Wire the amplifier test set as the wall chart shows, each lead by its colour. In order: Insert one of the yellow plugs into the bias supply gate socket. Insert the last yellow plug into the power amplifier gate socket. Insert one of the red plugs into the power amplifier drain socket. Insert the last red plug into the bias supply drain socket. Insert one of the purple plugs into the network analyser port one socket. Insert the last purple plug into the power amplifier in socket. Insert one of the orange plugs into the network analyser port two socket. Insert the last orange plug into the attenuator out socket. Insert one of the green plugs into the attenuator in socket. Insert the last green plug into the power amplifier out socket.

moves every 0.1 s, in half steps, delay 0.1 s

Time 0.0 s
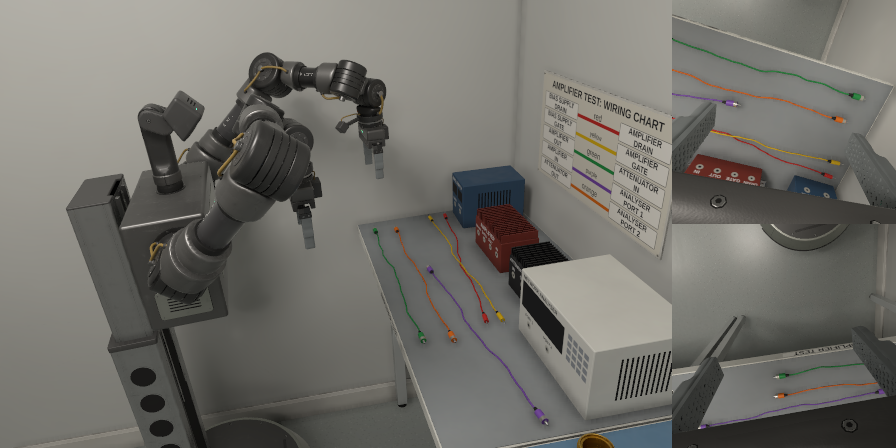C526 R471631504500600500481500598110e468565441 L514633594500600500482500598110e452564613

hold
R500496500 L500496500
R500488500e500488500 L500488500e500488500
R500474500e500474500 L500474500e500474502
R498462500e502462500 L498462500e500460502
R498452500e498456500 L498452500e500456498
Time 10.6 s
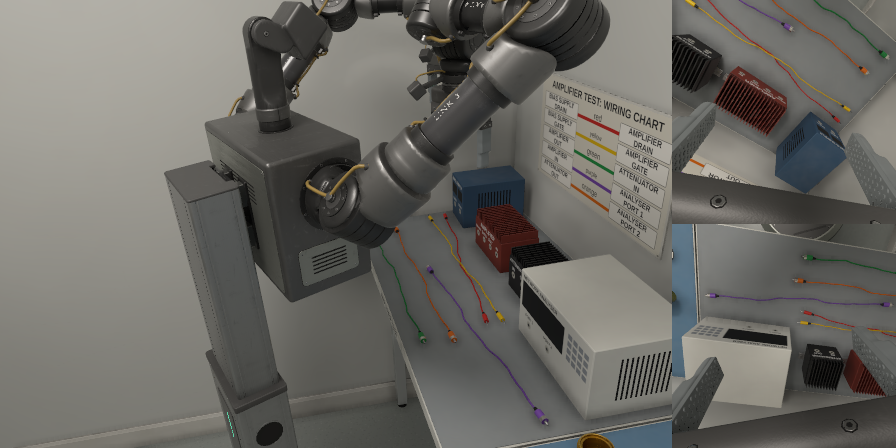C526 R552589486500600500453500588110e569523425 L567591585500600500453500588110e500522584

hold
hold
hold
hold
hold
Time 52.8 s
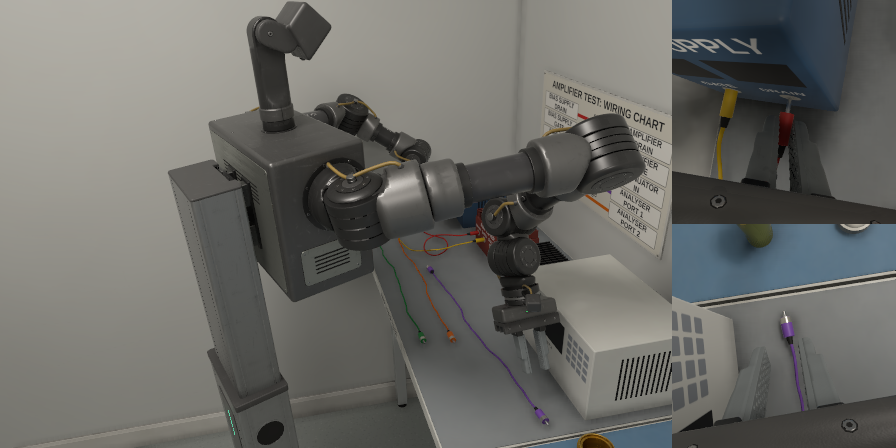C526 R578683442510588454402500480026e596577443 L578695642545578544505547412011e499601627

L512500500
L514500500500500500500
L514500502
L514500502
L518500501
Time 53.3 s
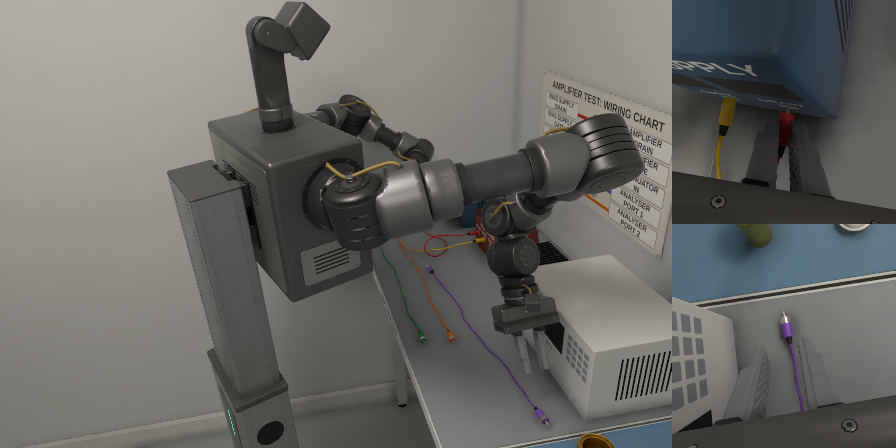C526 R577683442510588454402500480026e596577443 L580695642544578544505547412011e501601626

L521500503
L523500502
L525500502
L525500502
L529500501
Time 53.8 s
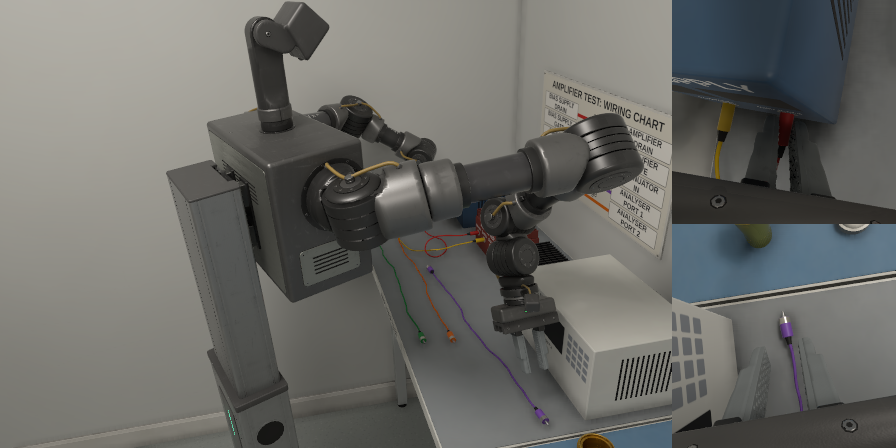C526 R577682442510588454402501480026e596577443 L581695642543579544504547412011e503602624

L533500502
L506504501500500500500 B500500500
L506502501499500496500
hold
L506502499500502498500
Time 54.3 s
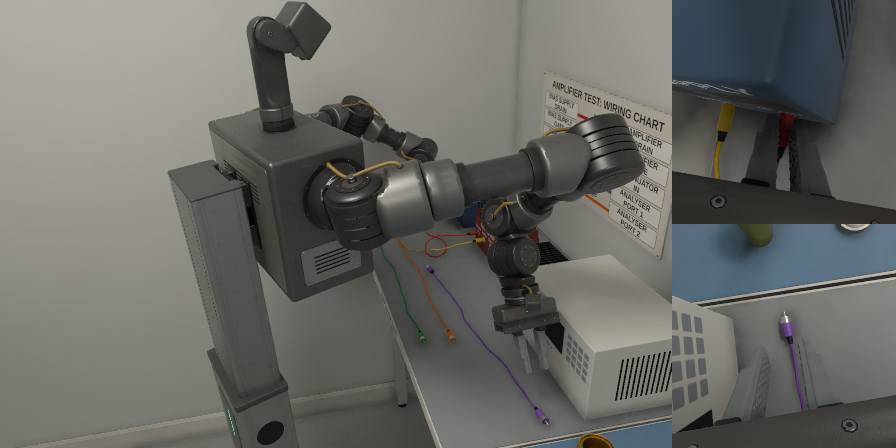C526 R578683442510588454402500480026e596577443 L581695642542579545505547412011e503602624

hold
hold
L502498498499502496500
L496498499
hold
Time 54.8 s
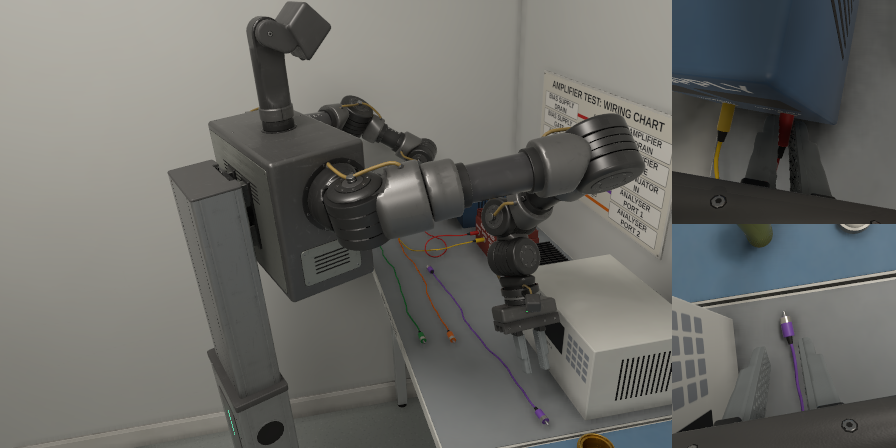C526 R578683442510588454402500480026e596577443 L581695642544578544505547412011e503602625

hold
L495498497
hold
hold
R498520490
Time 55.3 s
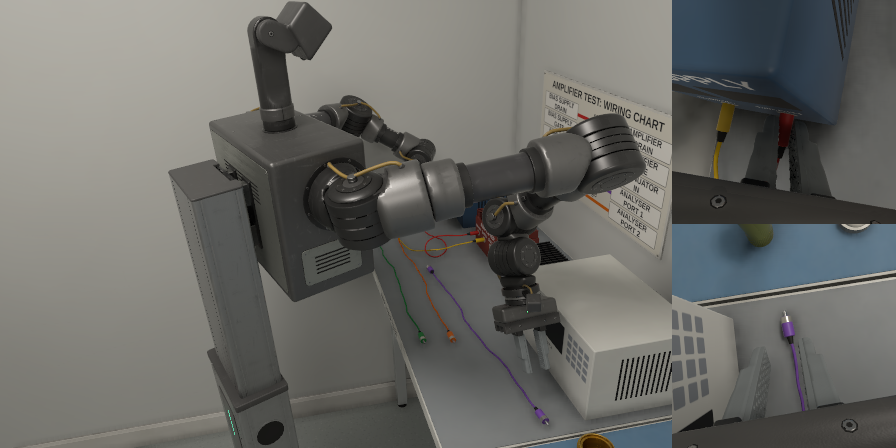C526 R578683442510588454402500480026e596576443 L581695642544578544505547412011e502602625

R501542482
R502562475
R503568473500498500500e504572467
R501570471e500576465
R500566476
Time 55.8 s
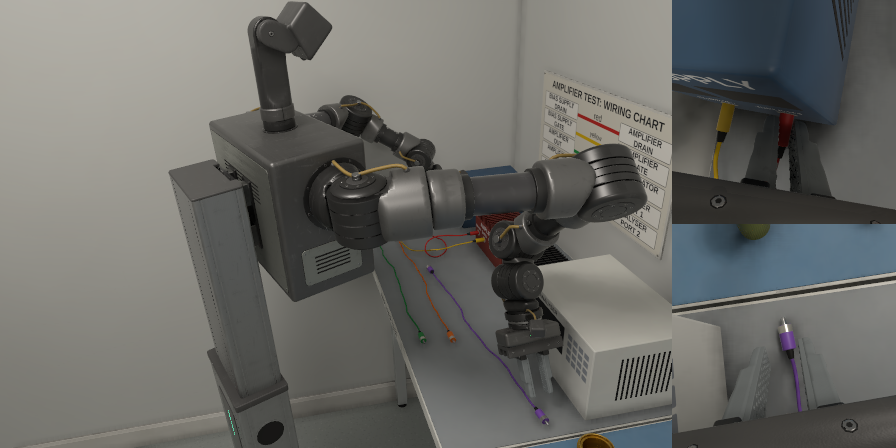C526 R579696437509588454402500480026e597587439 L581695642545578544505547412011e501602625

R500550486
R499532494e497534484
R498514500e497524484
R498506498502500500474e497514484 L494498499500500500515
Re498506490
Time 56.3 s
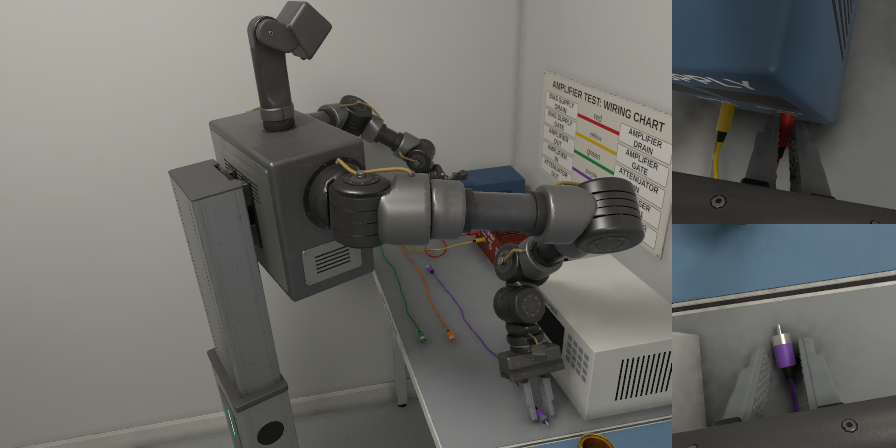C526 R579705435510588454402500479026e596599435 L581695642545578544505547412011e502602625

hold
hold
R500496502 L500496498
R500476510500494500500 L491478485500498500500
R499450520500484500500 L480460469498492500500
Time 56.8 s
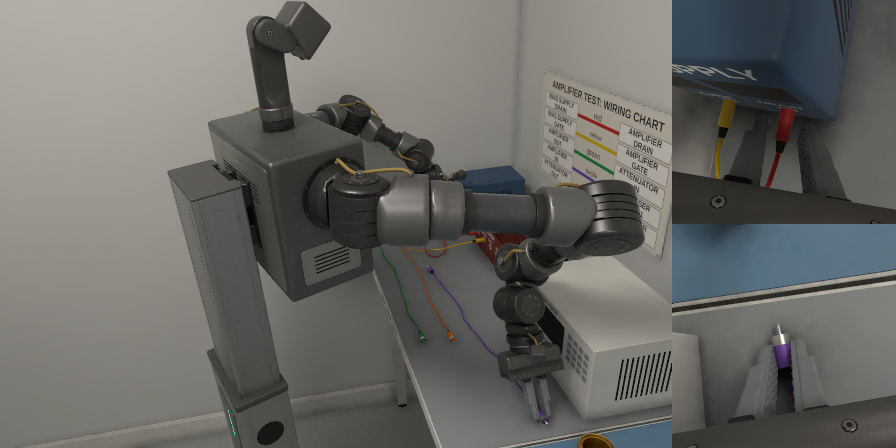C526 R579705435510588454402500479014e596600433 L580694642544578544505547412026e501602626

R496426537500462500500 L469458451494480499500
R497416555500438500500e503428587 L464470433490464500500
R496432574498422500500e495440623 L460482409485442496500
R493458587498418500500e480458645 L457494392481426493500
R488484593500418500500e471486639 L455502380480418489500e577512416
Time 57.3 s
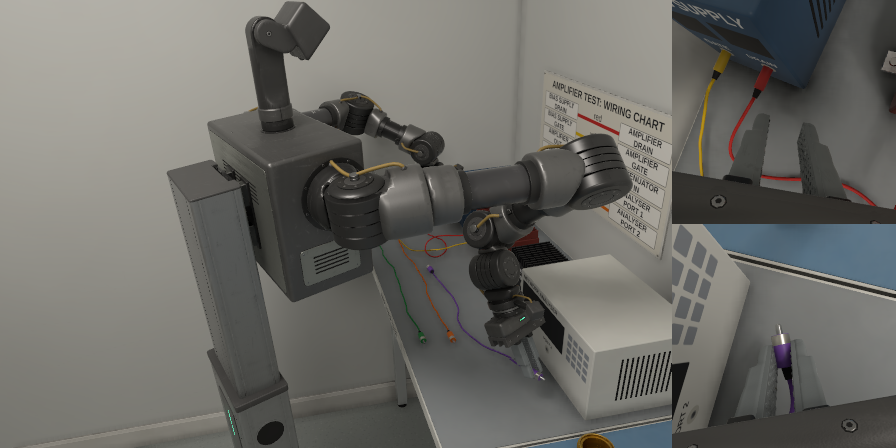C526 R578688448530588463422500437014e596587449 L572686625532581549533539414026e505598623

R485494600500418500500e458492643 L454504372480416487500e584488400
R481498603500418500500e456500621 L451500370483414485500e586458388
R480500605500416500500e465512581 L450498373487414482500e576450387
R485506600502422500500e484524537 L450498375489412482500e564456388
R494516594502432500500 L449502371490412479500e552464390
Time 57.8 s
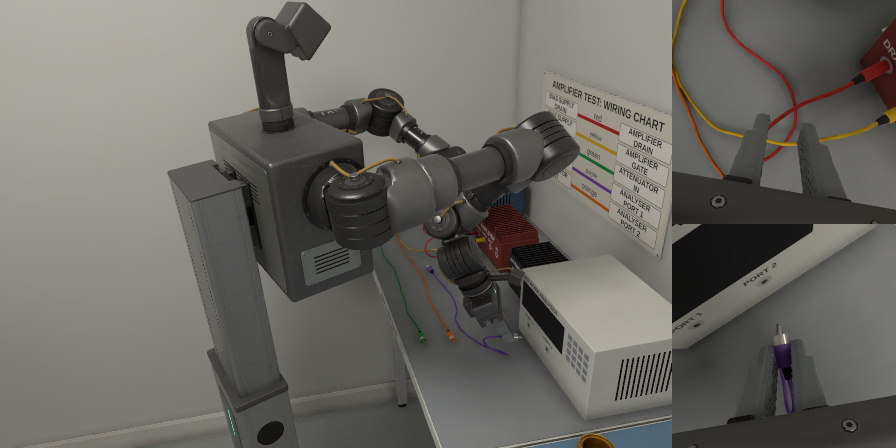C526 R573687474546588492485499401014e587585480 L560687594508586550588518455026e523594600

R515530573502456500500 L453504380495418481500e543470395
R531540551502478500500 L457506392499426482500e534478401
R539534528 L468514422500444486500e521488423
R537522514 L479524449500464490500e513502445
R523510506 L488518476499482496500e507502472
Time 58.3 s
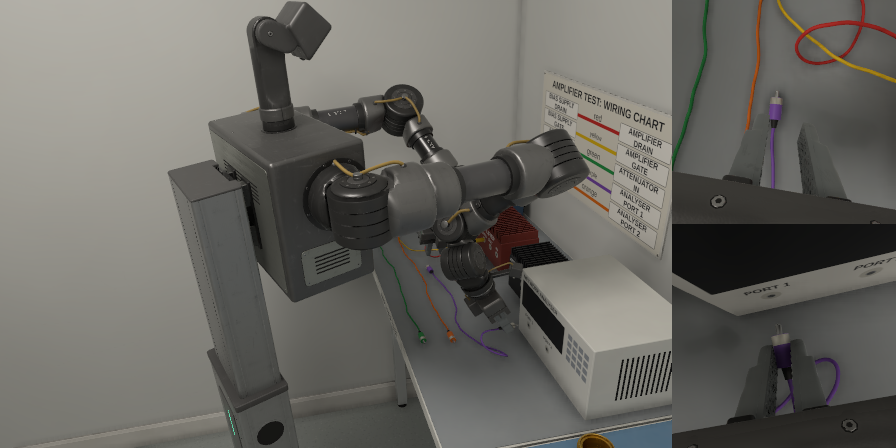C526 R579694488547588506513500401014e590591474 L550689568492588547599501514026e533587575

R511502504500500500500
hold
hold
hold
hold
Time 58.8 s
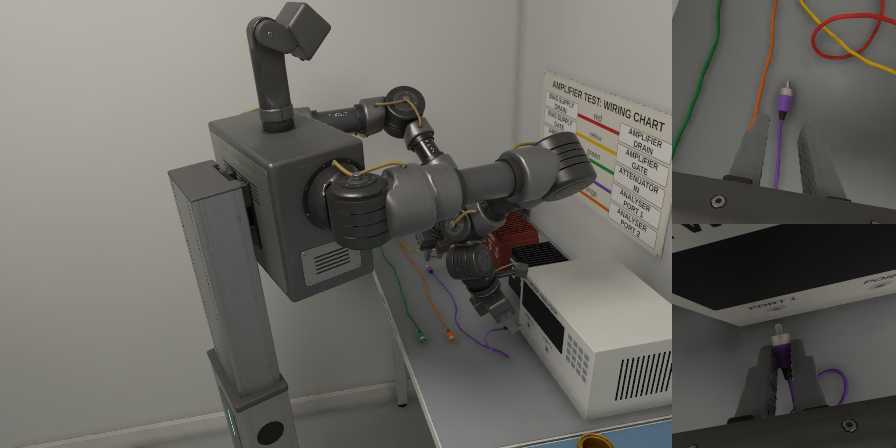C526 R581695489547588506513500401014e591592470 L549690566491588546598500519026e534587572

hold
R504500499
R508500501
R510500500500502502500
R510502500
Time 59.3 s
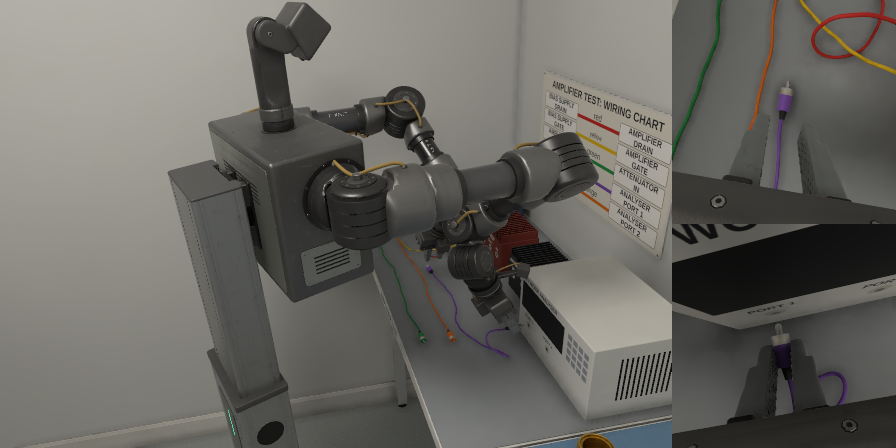C526 R582695489547588506513500401014e592591469 L549690566491588546598500519026e534587572

R512502500
R512500500
R511500502
R511500502e503508479
R512500500e506512475
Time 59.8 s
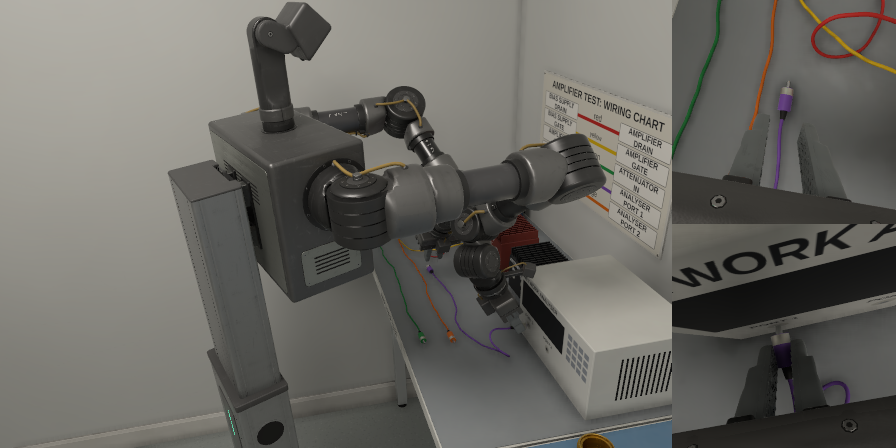C526 R585695489546589506512500401014e593591465 L549690566491588546598500519026e534587572

R516500499e505512473
R520500499e502508477
R522500500e502502486
R524500500e502500489
R529500501
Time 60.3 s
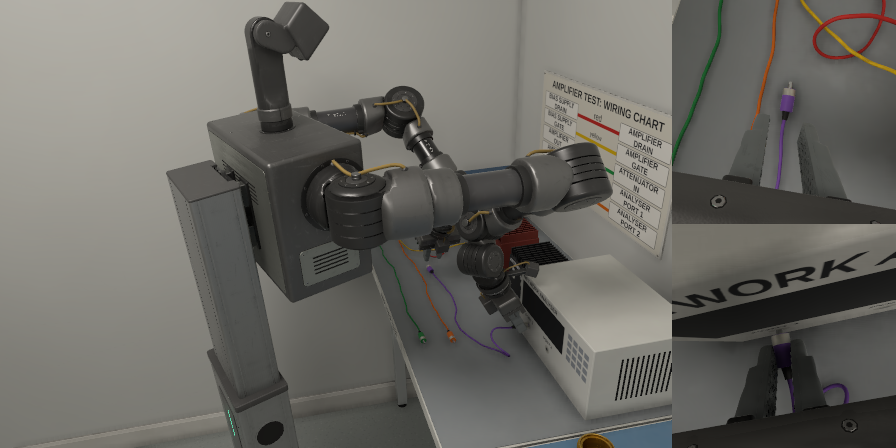C526 R586695490544590506513500401013e594593459 L548690566491588546598500519026e534587572

R535502500
R537502502
R537502502
R537500502e502506486
R504504499500500500500e502500502
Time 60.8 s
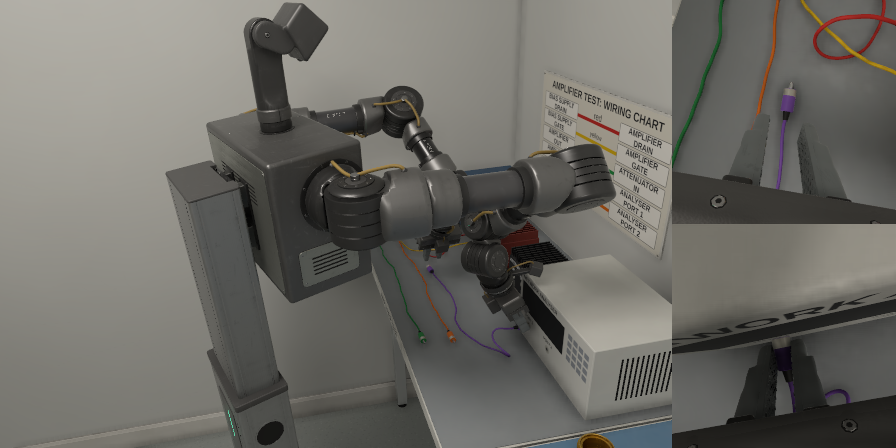C526 R588695490543590506513500401014e595593456 L548690566491588546598500519026e534587572

hold
hold
hold
hold
hold
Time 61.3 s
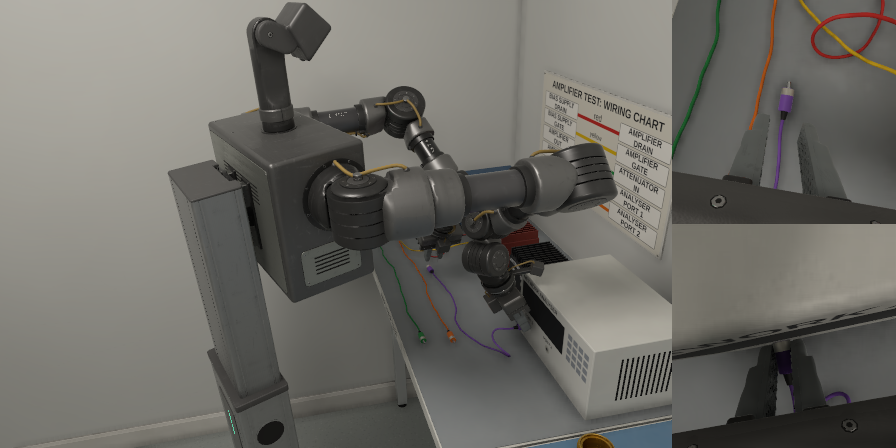C526 R588695490544590506513500401013e595592457 L549690566491588546598500519026e534588572

hold
R498504500
hold
hold
L498514511
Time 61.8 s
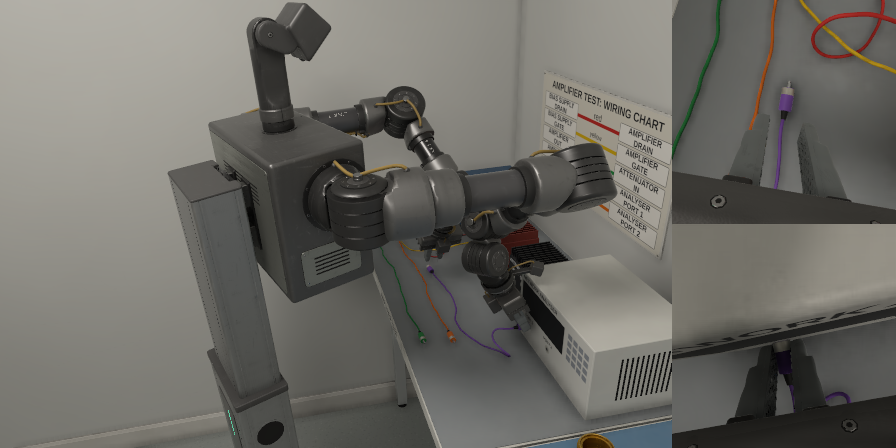C526 R588695490544590506513500401013e595592457 L549690566491588546598500519026e534587572

L497530521500498500500
L497542529
L497546531500498498500
L497546529
L496542521500498500500
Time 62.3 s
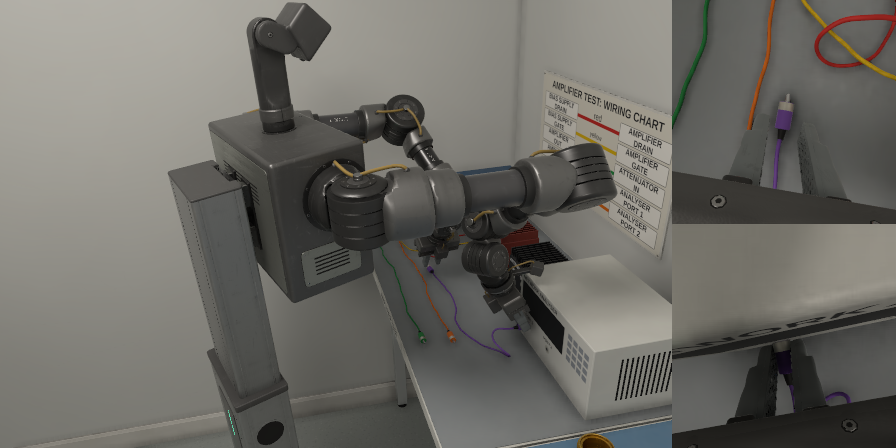C526 R588695490544590506513500401013e595592457 L548699572490588546598500520026e533593575

L498532513
L498524502
L502514500
R496504499500500502513 L500506498500500498474
L500502500
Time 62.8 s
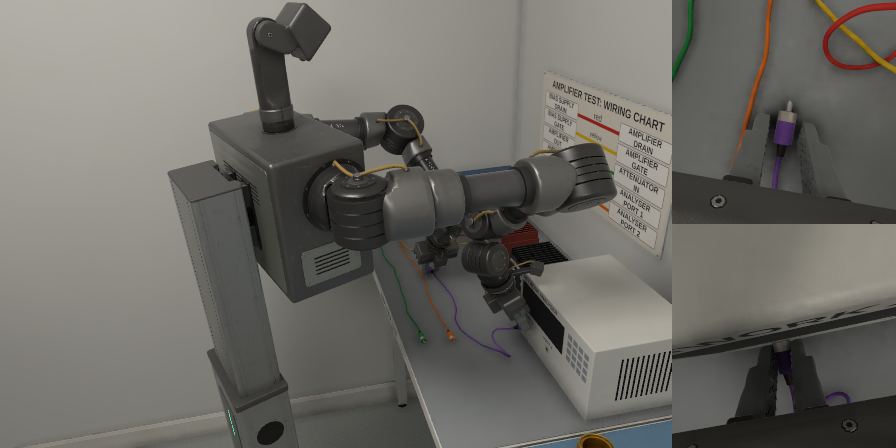C526 R588695490544590506513500401013e595592457 L548706574490588546598500521026e532600575

hold
hold
hold
hold
R502500502 L502498500500502500500
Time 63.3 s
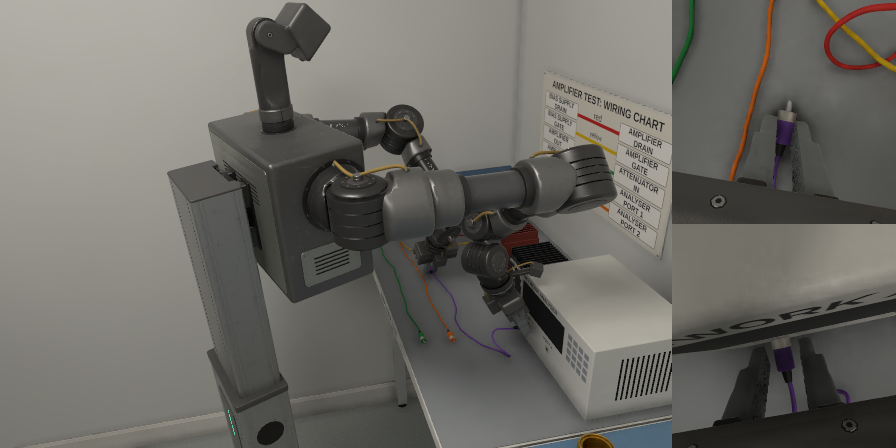C526 R587695490543590506513501401026e595593457 L548706574490588546598500521014e532600576

L505476495500510500500
L510450490500524500500
L520432488500548500500e506428499
R496496499 L529432489500572500500e500418502
R486474498500504500500 L533444492500584500500e492438526
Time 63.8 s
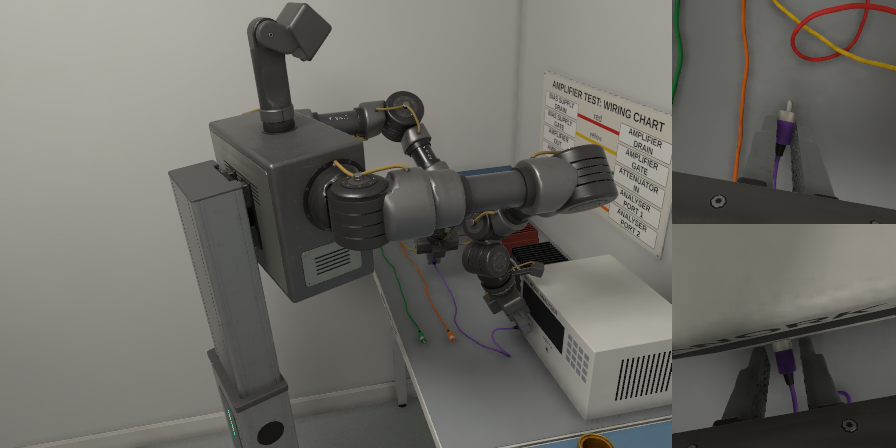C526 R588695490543590506512501401026e595593457 L551696572502588547600500497014e533591576

R472454503500512500500 L538456496500586500500e485456545
R458454513498532500500e471450602 L544470498500586500500e479482567
R445472522498554498500e448452645 L549482500500588500500e470504586
R438486527498574498500e428458660 L551494503500588500500e462516596
R434496532498586498500e429480632 L555500503498586500500e453524602
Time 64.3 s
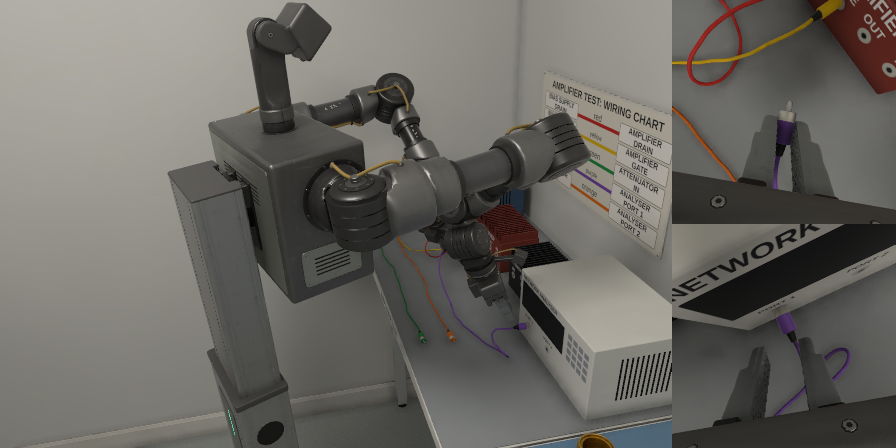C526 R578687492543590494485501401026e589584475 L562687571533588533569501428014e529582588

R433502534496590499500e438492600 L559504498498582500500e451526594
R433504534496590499500e445496579 L562510493500576498500e457522570
R433502534498590498500e459502554 L565528489500554498500e482526527
R430502532498588500500e475516533 L566544485498532498500e502546500
R434504528498582500500e489526516 L556542484498514500500e506556489
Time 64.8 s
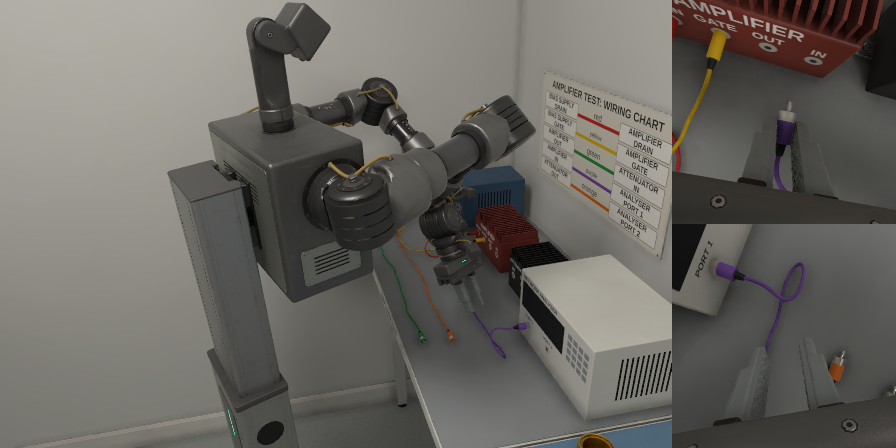C526 R561687501527589463419500441026e574581500 L577690570546588508515500401014e520588606

R439506525498574500500e495530507 L543528493e504544489
R455512520498556500500e501528504 L522512498
R469518511498538500500
R485516505500520500500
R494506501
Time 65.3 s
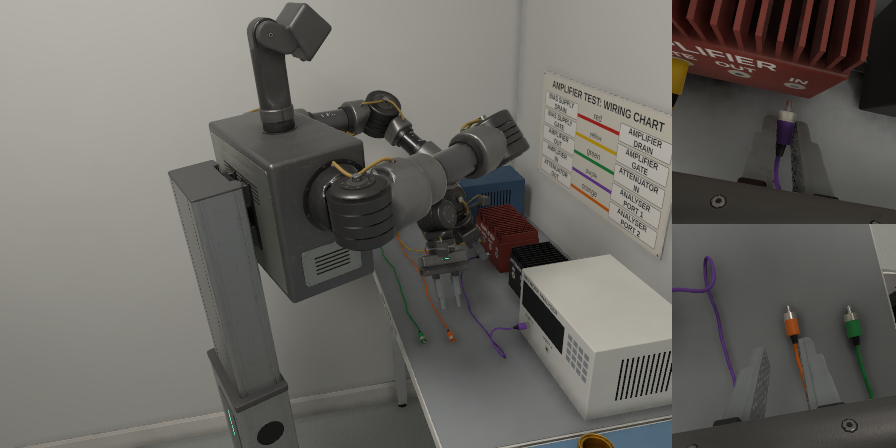C526 R549690506504588453401499489026e572588502 L585695568546588505511500401014e521596604

hold
hold
L502500500
R500500500 L506500501
L510500500
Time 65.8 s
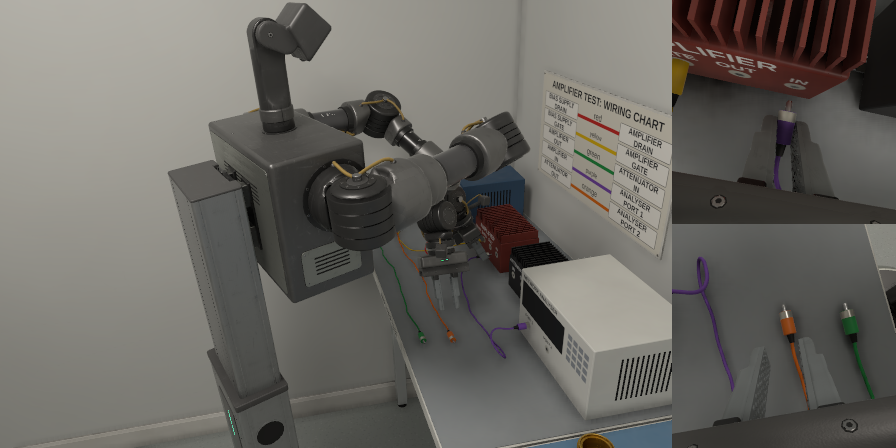C526 R549690506504588453400499490026e573589502 L585695568546588505512500401014e521596604

L512502500
L512502498500500498500
L512500500
L513498502
L511498502
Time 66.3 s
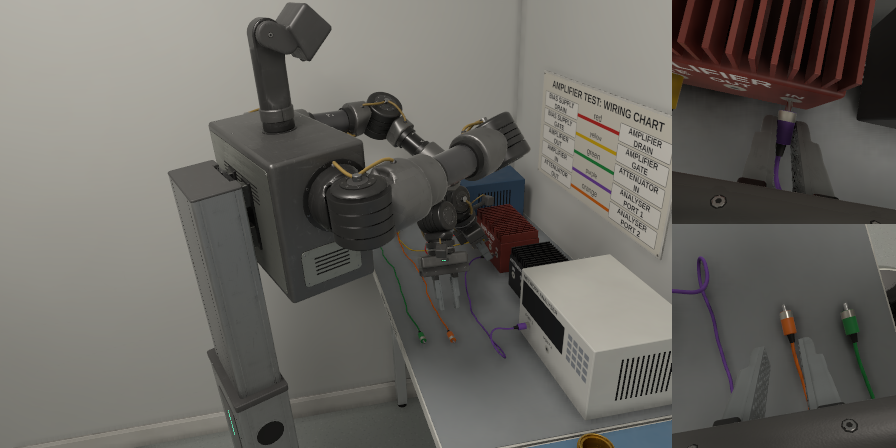C526 R549690506504588453400499490026e573589502 L588695568547588505512499401014e522597603

L513498502
L515498504
L515498504
L519500503
L521500504
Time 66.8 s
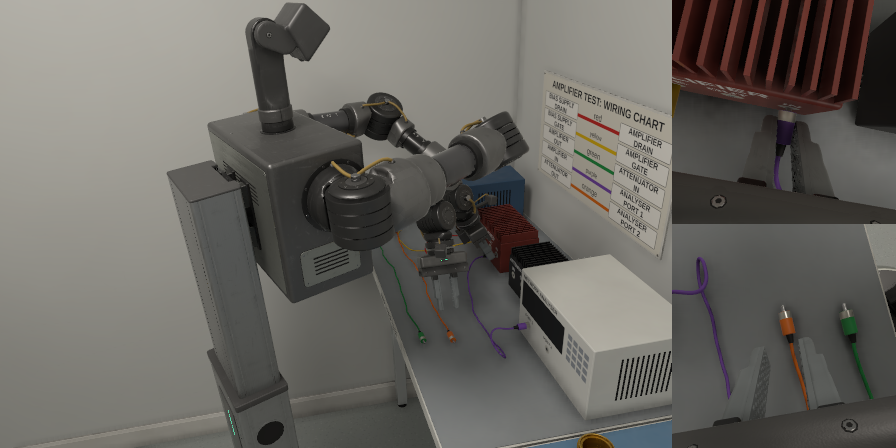C526 R548690506504588453400499490026e573589502 L590695569546589505511499401014e522597601

L521500504
L523498504
L529498505
L534498506
L506504501500500500500
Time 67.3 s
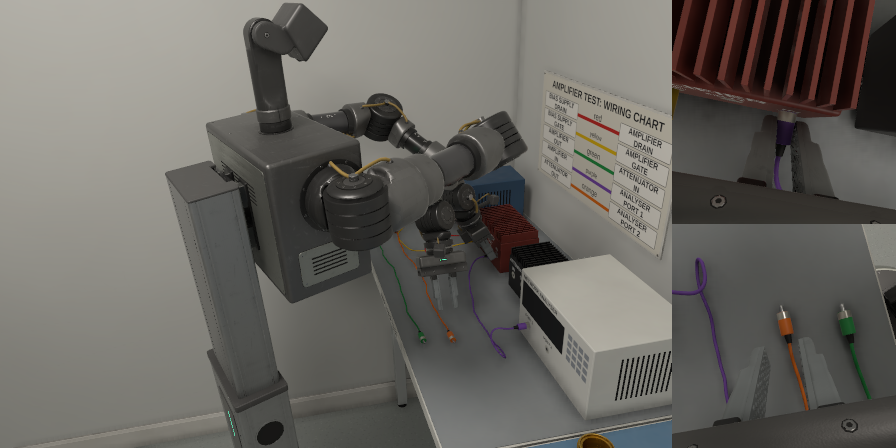C526 R548690506504588453401499490026e573589502 L590695569545589505511500401014e523597600

L506502501501500496500
hold
hold
hold
L506500501
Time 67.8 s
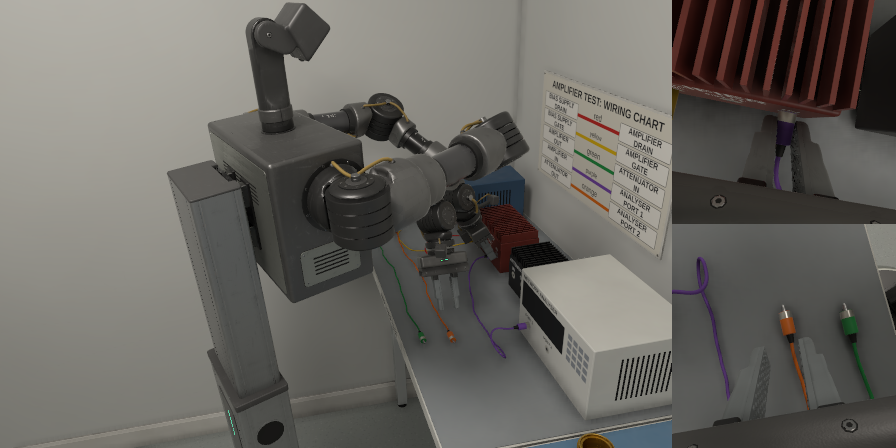C526 R548690506504588453400499490026e573589502 L591695569545589505511500401014e523597600

hold
L502498502501500496500
L496498501
L494498501
hold
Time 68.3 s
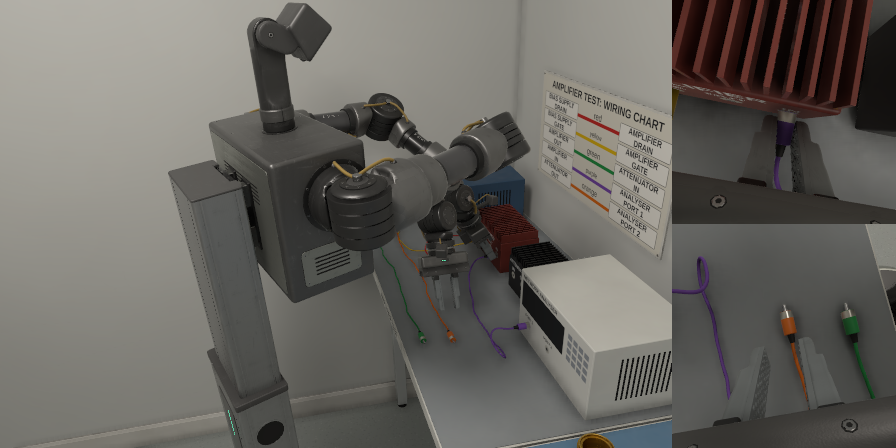C526 R549691506504588453400499490026e573589502 L590696569547588505511500401014e523597601

hold
R496514490
R497528480
R495542472
R495546470502502498500
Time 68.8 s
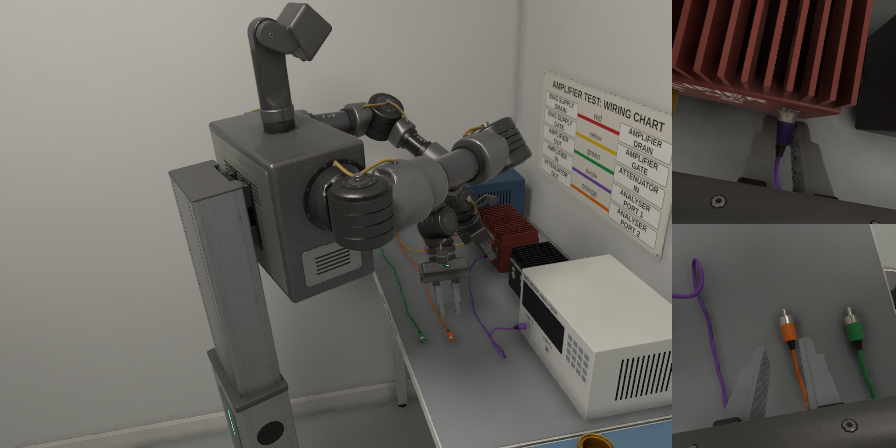C526 R549694504504588453400499490026e573591501 L590696569547588505511500401014e522597601

R493546473
R494540479
R496530489
R499520496
R498510498 L494498499
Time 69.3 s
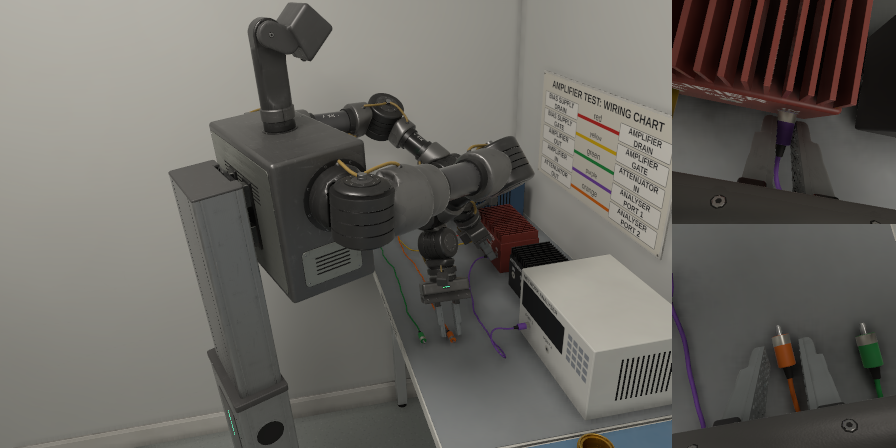C526 R548705499504588453400500491026e574600499 L590696569547588505511500401014e522597601

R498504500500500500474 L494498499500500500512
hold
hold
hold
hold
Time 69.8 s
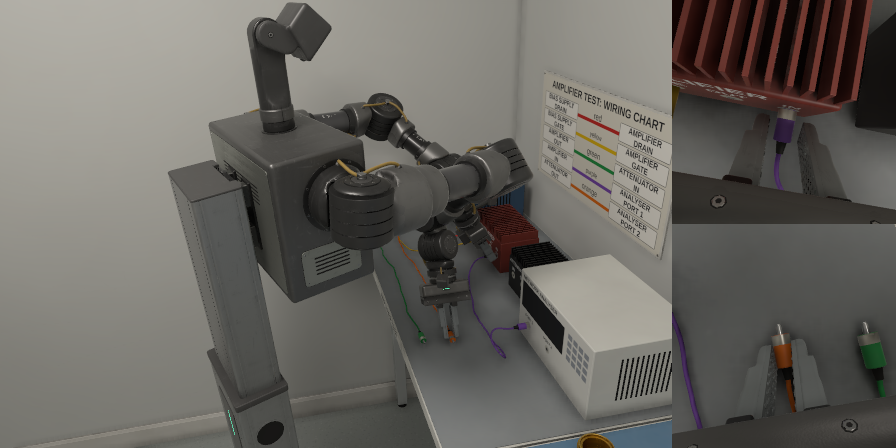C526 R548705499504588453400500491014e574602499 L590695569547588505511500401026e522597602

hold
R500496500500498500500
R502472502500490500500
R507444505500476500500e494446515 L498494500500498500500
R516430497500450500500 L486472500500494500500
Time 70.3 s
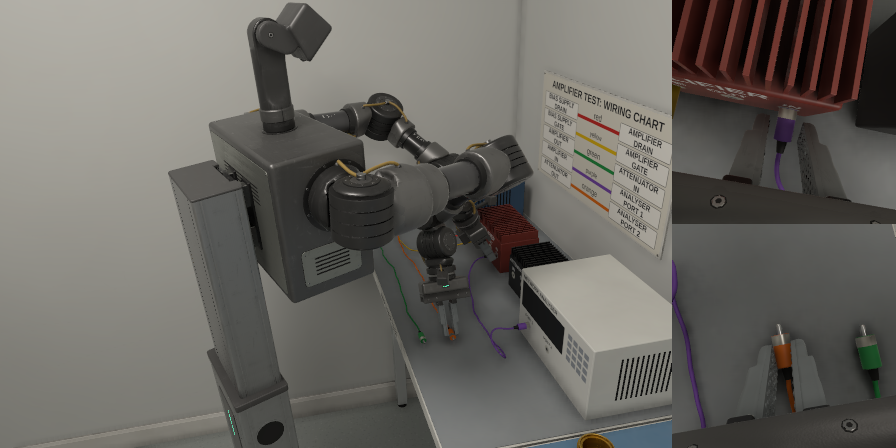C526 R548702499506588454401500486014e574600499 L590695569547588505511500401026e522597602

R524430486500426500500 L472446501500488500500
R532442476500414500500 L453430508500462500500
R540456471500410498500 L435430513500434500500e511452484
R547476466500412498500 L422450519500418502500e521470468
R552490463500412500500 L417474524500412502500e526468451
